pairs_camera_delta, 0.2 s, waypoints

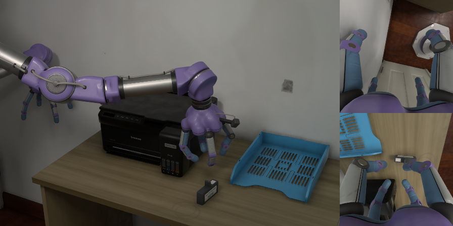R 118 130 1595, 13 85 51, -97 21 -11, 67, tips 0 -49 179, 38 0 179, 0 38 179, -38 0 179. L -557 -9 2304, 1 91 41, 54 34 -77, 195, tips 0 110 179, 110 0 179, 0 -110 179, -110 0 179. Camera 919, -1 -91 -41

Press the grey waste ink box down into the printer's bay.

R: position x=-6 y=+32 z=+0 rotation rx=-1.8 ry=+1.9 rz=+0.5 grip=-23 thumb thumb_x=+0 thumb_y=+13 thumb_z=+0 index index_x=-12 index_y=+0 index_z=+0 middle middle_x=+0 middle_y=-13 middle_z=+0 ring ring_x=+13 ring_y=+0 ring_z=+0 | L: position x=+0 y=+0 z=+0 rotation rx=+0.0 ry=+0.0 rz=+0.1
